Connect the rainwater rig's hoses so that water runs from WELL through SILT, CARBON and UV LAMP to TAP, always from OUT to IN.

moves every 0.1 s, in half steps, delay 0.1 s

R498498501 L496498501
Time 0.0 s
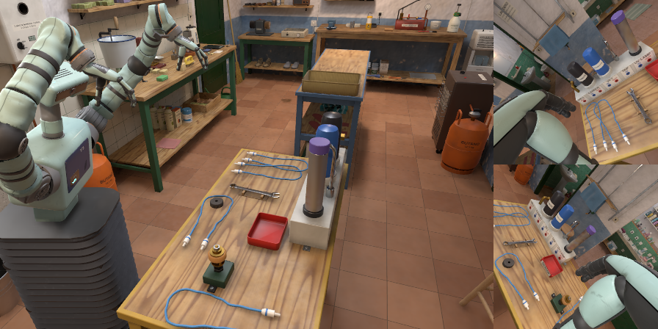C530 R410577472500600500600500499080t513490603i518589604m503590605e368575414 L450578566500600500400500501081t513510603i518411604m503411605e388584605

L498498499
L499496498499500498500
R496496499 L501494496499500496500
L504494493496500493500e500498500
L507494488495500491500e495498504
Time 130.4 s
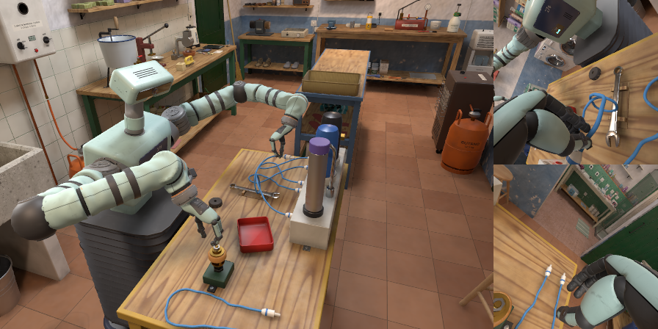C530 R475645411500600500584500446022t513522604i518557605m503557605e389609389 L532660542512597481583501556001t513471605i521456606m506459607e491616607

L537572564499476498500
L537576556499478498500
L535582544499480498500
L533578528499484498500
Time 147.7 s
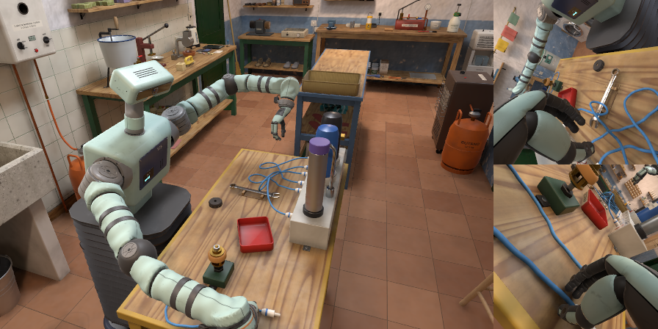C530 R500695381511599497526500596015t513526604i520553606m505553605e432649398 L533648562516598487562500578022t513478604i520443605m505443605e480611619

Ri500494499m500496500
Rt500503500i500494499m500496500
Rt500503500i500494499m500496500
Rt500503500i499495500m500496500
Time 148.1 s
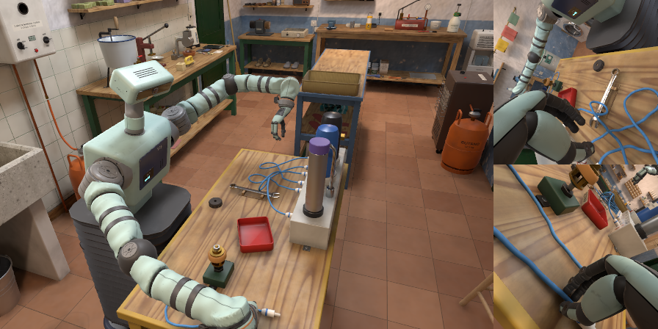C530 R500695381511599497526500596007t513528604i521548605m505549605e432649399 L533648562516598487562500578022t513478604i520443605m505443605e480611619

Rt499503500m500495500
Rt499504500i499495500m500495500
Rt500506500i500494499m500495500
Ri500493498m500494499
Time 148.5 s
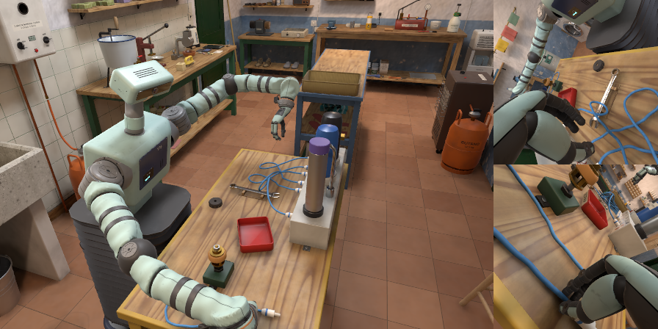C530 R500695381511599497527500596004t513528605i520545606m505546606e432649398 L533648562516598487562500578022t513478604i520443605m505443605e480611619

Rt500503499m500493499
Rt500508498i498496499m500496498
Rt501524491i495489496m499489494
Rt504538480i493482491m497483488
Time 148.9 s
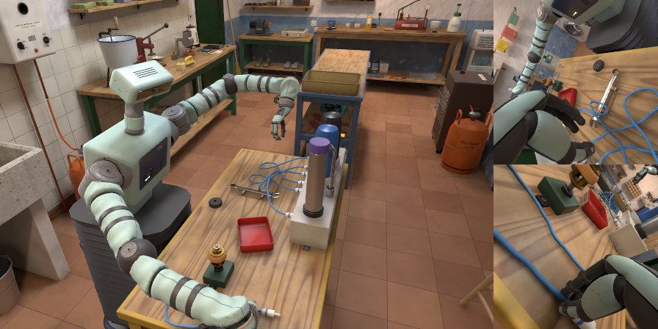C530 R500695381511599497526500596004t513527606i521544606m506544607e432649398 L533648562516598487562500578022t513478604i520443605m505443605e480611619

Rt506545472i492477487m496479485
Rt506545472m495480486
hold
Rm496478485
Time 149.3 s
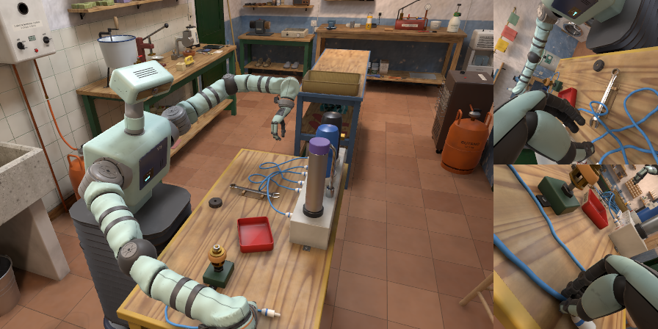C530 R500695380511599497526500596002t513529605i520543606m506544606e432649398 L533648561516598487562500578022t513478604i520443605m505443605e480611619

hold
R496494501
R495474504
R492448508
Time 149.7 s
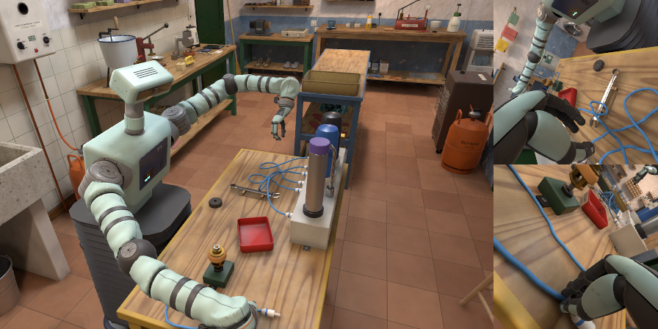C530 R500693381511599497526500596001t513529605i520543606m506544607e431648398 L533648561516598487562500578022t513478604i520443605m505443605e480611619

R481424522t506543473i493478488
R471410537500498500500t504538480i494482491m497481488
R464410548t503533484i495484492m497484490
R461414553502498501500t504536482i494483492m497483489
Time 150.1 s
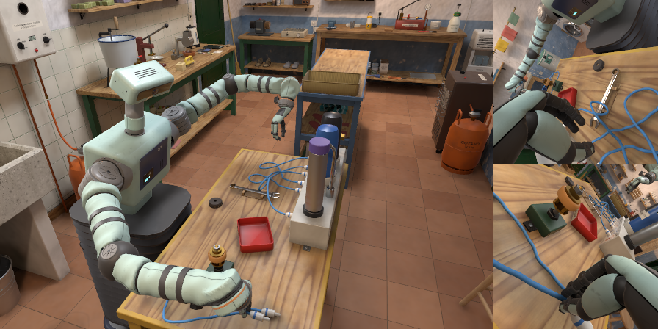C530 R496678386511599496526501597002t513529605i520543606m506544607e423645393 L533648561516598487562500578022t513478604i520443605m505443605e480610619

R459416555t505539478i494481490m497481487
R462420558502496501500t505542475i493479489m496479486
R468422565t506544472i492478488m496477485
R477426573502498501500i492478488
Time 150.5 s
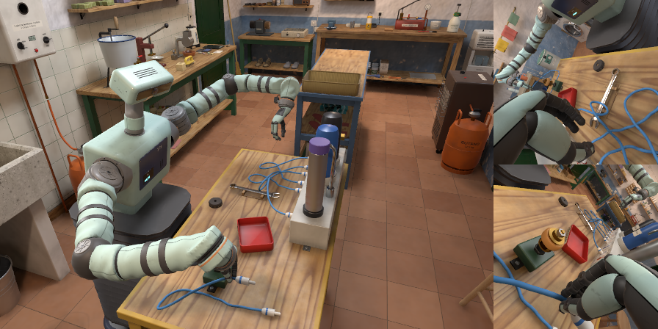C530 R488661398511599496524501597001t513529605i521543606m506544607e412637388 L533648561516598487562500578022t513478604i520443605m505443605e480611619

R489434580502498501500t506544472
R504442586
R518454593502498501500
R529464594502496501500
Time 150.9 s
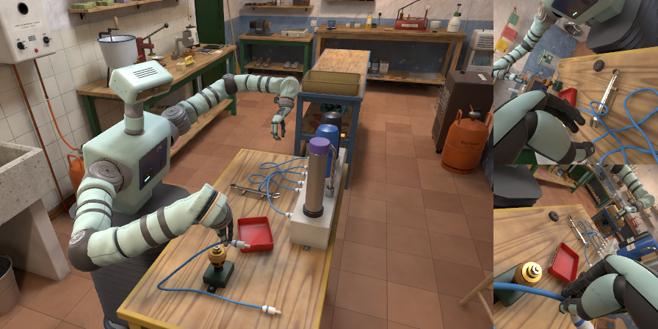C530 R487647418510599497523501597001t513529606i521542606m506544607e414631388 L533648561516598487562500578022t513478604i520443605m505443605e480611619

R534470592
R539472593502498499500
R539474593502498499500t506543475i492479489m497479486
R539474593502498499500t506545472i492478488m496478485
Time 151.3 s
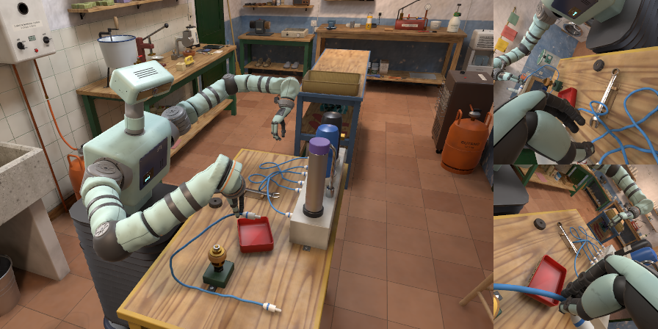C530 R495641439509600498521500598001t513529606i521542606m506544607e428629395 L533648561516598487562500578022t513478604i520443605m505443605e480611619

R538476591502498499500
R538482591500498500500
R538500591500498500500
R538520585502498499500
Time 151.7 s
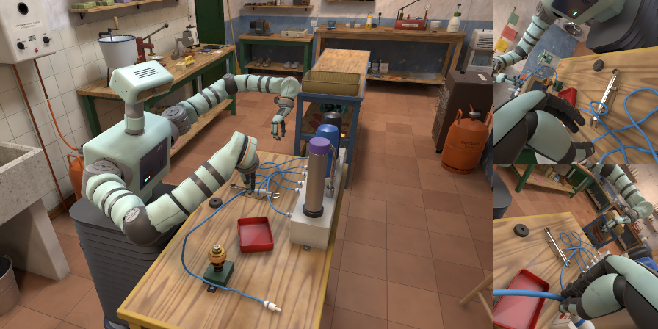C530 R504639460508600497519501598001t513529606i521542606m506544607e442626405 L533648562516598487562500578022t513478604i520443605m505443605e480610619

R535546571502498499500
R530570554502498499500
R523586537502498499500
R518592526
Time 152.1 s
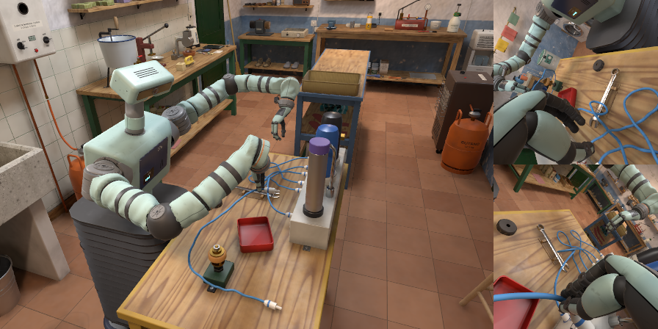C530 R511653473507600498517500598001t513529606i521542606m506544607e449635413 L533648562516598487562500578022t513478604i520443605m505443605e480611619

R516596520500498500500
R518596518
R521596515500498500500
R521588509
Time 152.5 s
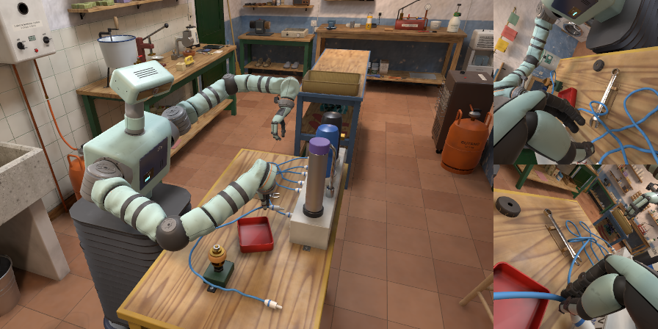C530 R515675477507600499516500599001t513529606i521542606m506544607e451648417 L533648562516598487562500578022t513478604i520443605m505443605e480610619

R517564501
R512538497
R503516495
Rt505542476i493480490m496479487
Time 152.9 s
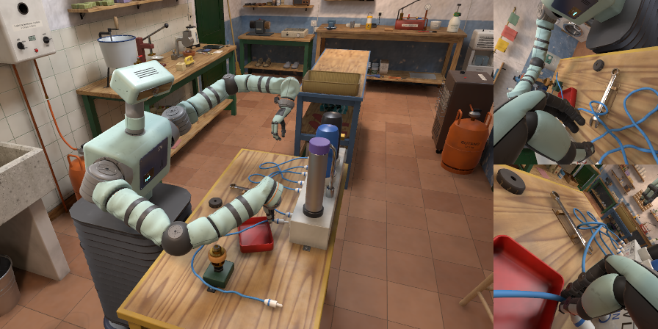C530 R519686477507600499516500599001t513529606i521542606m506544607e451654420 L533648562516598487562500578022t513478604i520443605m505443605e480610619

Rt504536482i494484492m497483489
Rt502529488i496487494m497486492
Rt502526490i496489495m498487493
hold
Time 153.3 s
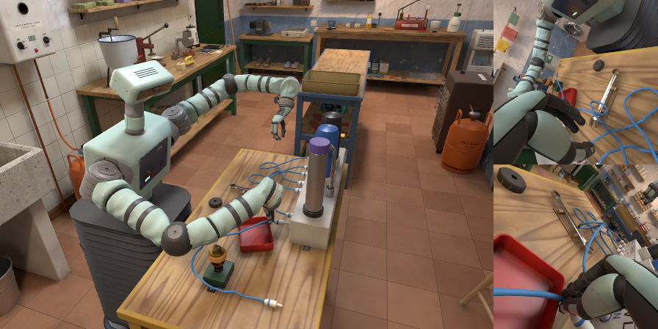C530 R518685477507600498516500599001t513529606i519543606m506544607e451654420 L533648562516598487562500578022t513478604i520443605m505443605e480610619

R497496497i499487494
R497494497
hold
R498496499i495490496
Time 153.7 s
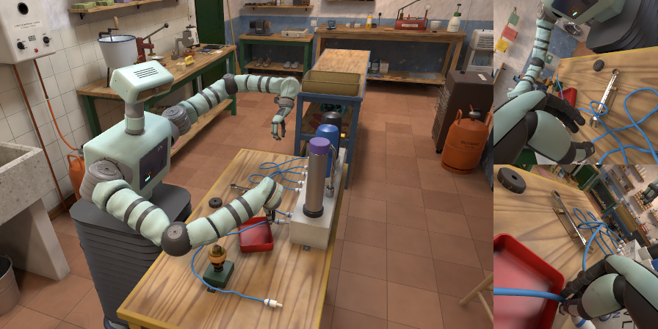C530 R518685477507600498516500599001t512528606i523541605m504544607e451654420 L533648562516598487562500578022t513478604i520443605m505443605e480611619

Rt503527489
hold
Ri495488495
hold
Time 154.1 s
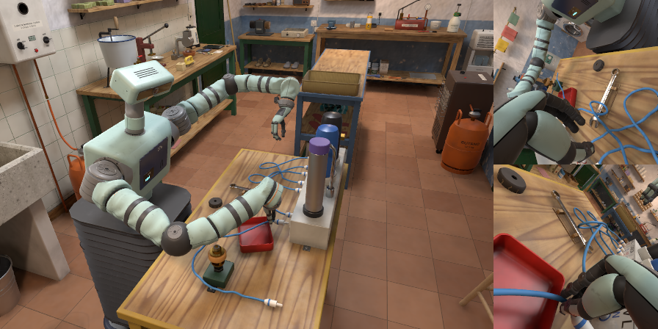C530 R519685477507600498516500599001t511529606i520543606m504543606e451654420 L533648562516598487562500578022t513478604i520443605m505443605e480611619

hold
hold
hold
hold
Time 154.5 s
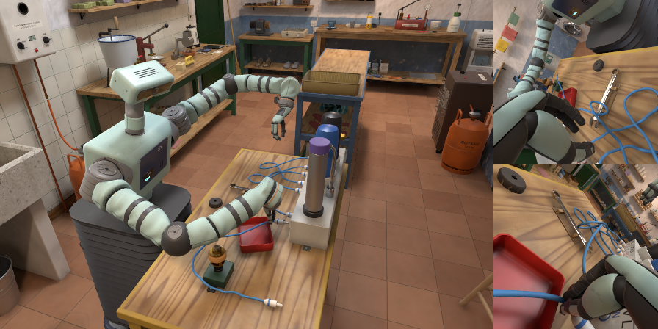C530 R519685477507600498516500599001t511529606i516543606m504543606e451654420 L533648562516598487562500578022t513478604i520443605m505443605e480611619

R499498498502496508500
R502498499504490513500
R502498499502488516500t504529488i499486494m500487493
R500498500502488516500t505533485i499484493m500485491
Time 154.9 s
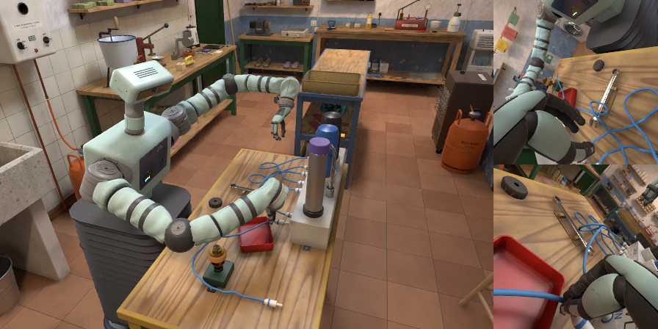C530 R519685477500600500511500599001t511529606i517543606m504543606e453653423 L533648562516598487562500578022t513478604i520443605m505443605e480610619

R500496500502488516500t505537482i497483492m499483490
R500498500500490515500t505541478i493483491m497481488
R499498498500494508500t506544475i493481490m497480486
R498496499t505543475
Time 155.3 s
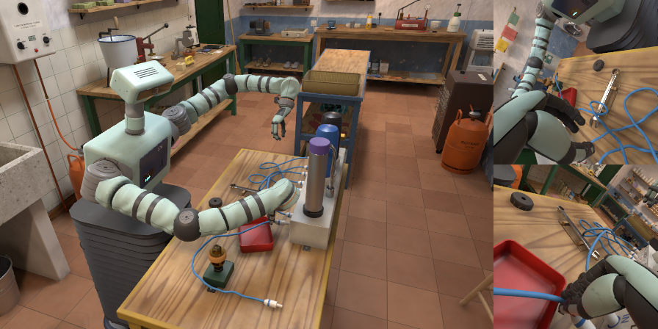C530 R519686477488599500502500600001t513528606i521541605m506543607e458649430 L533648562516598487562500578022t513478604i520443605m505443605e480610619

Rt504537482i494485492m497483489
Rt502530488i496488495m498487492
Rt502528489i496489495m498488493
hold
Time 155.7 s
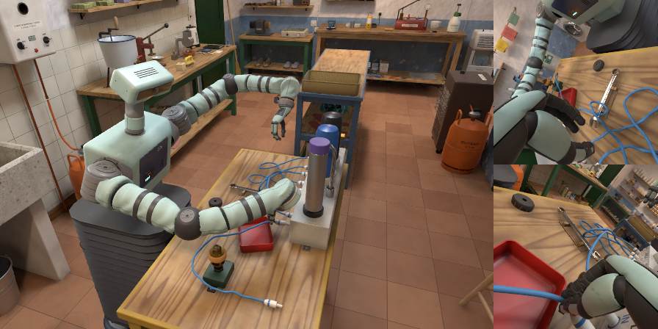C530 R519686477488599500502500600001t512529606i519543606m506543606e458649430 L533648562516598487562500578022t513478604i520443605m505443605e480610619

hold
hold
hold
R502500501
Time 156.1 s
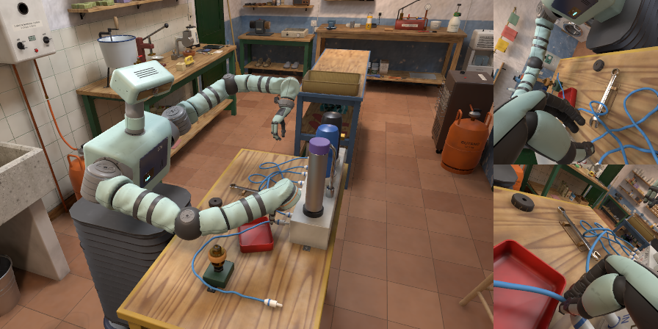C530 R519686477488599500502500600002t513529606i515544606m507542606e458649430 L533648562516598487562500578022t513478604i520443605m505443605e480610619

R507502502
R507504502
R502504499
R498502499500500500500
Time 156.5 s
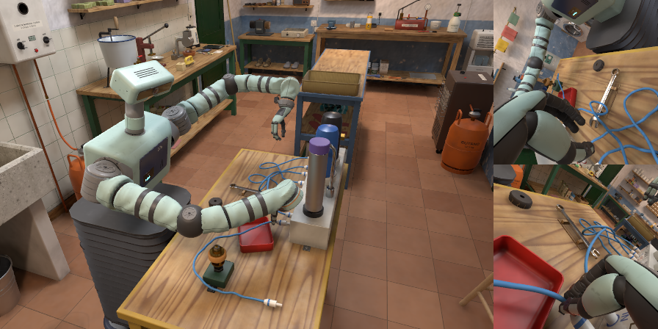C530 R521687478488599500502500600002t513529606i515544606m507542606e459649433 L533648562516598487562500578022t513478604i520443605m505443605e480610619

hold
Rt503529488i500485494m497488493
Rt504533485i500483493m497486492
Rt504537481i497482491m496484489
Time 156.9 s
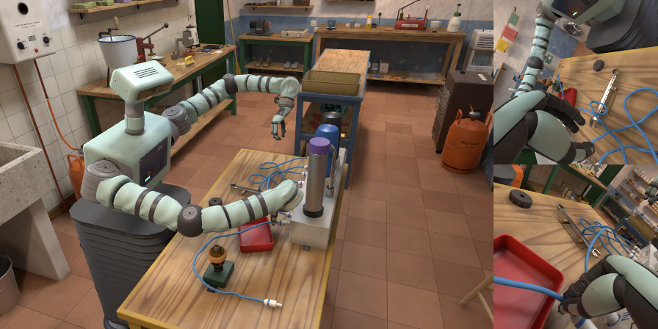C530 R521687478488599500502500600002t515528606i520542605m508543607e459649433 L533648562516598487562500578022t513478604i520443605m505443605e480611619

Rt501531487i496487494m496486492
Rt501529489i496488495m497487493
R496496499500500500500
hold
